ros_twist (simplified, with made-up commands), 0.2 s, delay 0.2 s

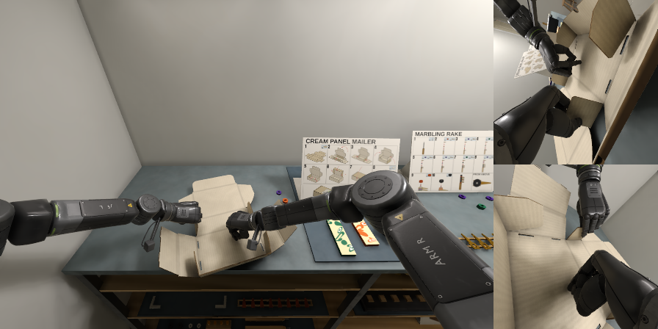R 513 50 12, 9 18 -98, 46 87 20, 0, tips 21 42 81, 20 32 117, 6 44 74, -10 40 66, -22 39 60. L 559 200 53, 57 1 -82, -2 100 0, 0, tips 14 -40 123, 17 -52 125, 6 -45 63, -10 -42 56, -22 -41 51. Base. Head 0 35. Camera 77 0 651, 82 0 -57, 0 -100 0

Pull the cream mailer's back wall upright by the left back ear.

right_twist: {linear: {x: 0.013, y: 0.012, z: 0.017}, angular: {x: 0.00, y: 0.00, z: 0.00}}
right_gripper: {position: 0.000}
right_thumb: {thumb_x: 0.000, thumb_y: 0.000, thumb_z: 0.000}
right_index: {index_x: -0.006, index_y: 0.021, index_z: 0.001}
right_middle: {middle_x: 0.000, middle_y: 0.000, middle_z: 0.000}
right_ring: {ring_x: 0.000, ring_y: 0.000, ring_z: 0.000}
right_little: {little_x: 0.000, little_y: 0.000, little_z: 0.000}
left_twist: {linear: {x: 0.050, y: 0.012, z: 0.025}, angular: {x: 0.00, y: 0.03, z: 0.04}}
left_gripper: {position: 0.000}
left_thumb: {thumb_x: 0.000, thumb_y: 0.000, thumb_z: 0.000}
left_index: {index_x: 0.000, index_y: 0.000, index_z: 0.000}
left_middle: {middle_x: 0.000, middle_y: 0.000, middle_z: 0.000}
left_ring: {ring_x: 0.000, ring_y: 0.000, ring_z: 0.000}
left_little: {little_x: 0.000, little_y: 0.000, little_z: 0.000}
cmd_vel: {linear: {x: 0.000, y: 0.000}, angular: {z: 0.00}}
head: {pan: 0.00, tilt: 0.00}
